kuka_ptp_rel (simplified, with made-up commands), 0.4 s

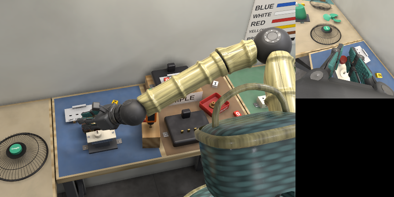R joints 111 20 67 119 37 39 84, 679 224 1020, 53 64 -56, 77 -64 0, 20. Torso joints 618. Camera -137 248 1950, 66 -21 -72, -29 -96 1

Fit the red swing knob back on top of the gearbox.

PTP_REL {A1 2.67, A2 2.97, A3 -1.86, A4 0.74, A5 2.46, A6 -4.78, A7 -3.65}
GRIP(0.0)
